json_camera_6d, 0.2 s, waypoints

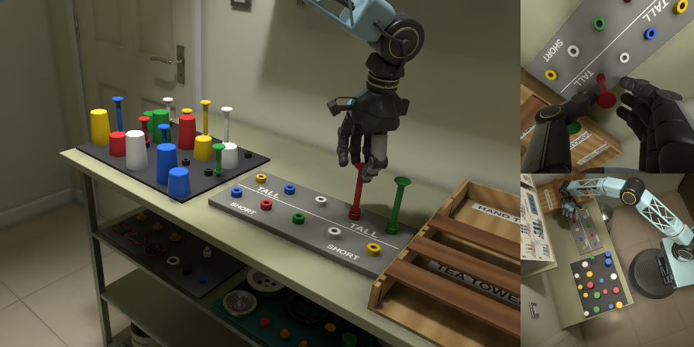R 219 -19 940, -7 82 56, -16 -57 81, 41, tips 0 -30 176, 30 29 178, 0 34 178, -30 29 178. Camera 540, 6 -90 -44
{"arm": {"position": [0.219, -0.019, 0.940], "rotation": [-0.985, 0.029, -0.171, -0.157, -0.566, 0.810], "gripper": 0.041, "thumb": [0.000, -0.030, 0.176], "index": [0.030, 0.029, 0.178], "middle": [0.000, 0.034, 0.178], "ring": [-0.030, 0.029, 0.178]}}

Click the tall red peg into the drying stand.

{"arm": {"position": [0.220, -0.029, 0.935], "rotation": [-0.985, 0.028, -0.171, -0.156, -0.566, 0.809], "gripper": 0.043, "thumb": [0.000, -0.031, 0.176], "index": [0.030, 0.029, 0.178], "middle": [0.000, 0.034, 0.178], "ring": [-0.030, 0.030, 0.178]}}
